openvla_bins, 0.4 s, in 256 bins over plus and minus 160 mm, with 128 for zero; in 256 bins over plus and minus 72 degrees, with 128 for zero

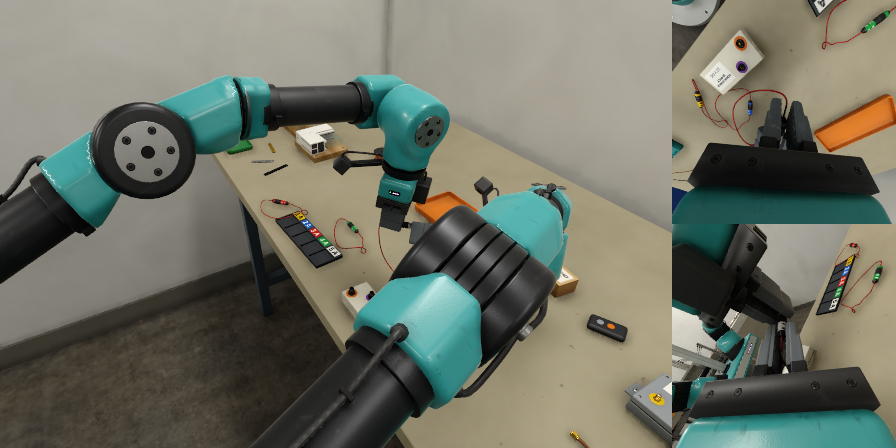R 143 17 757, -94 -16 30, 30 5 95, 9. L 99 -8 767, -9 77 63, 34 -57 75, 11. Camera 600, -4 -81 -59

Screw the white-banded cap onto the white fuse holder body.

126 124 122 52 114 153 0 128 128 128 128 128 128 0
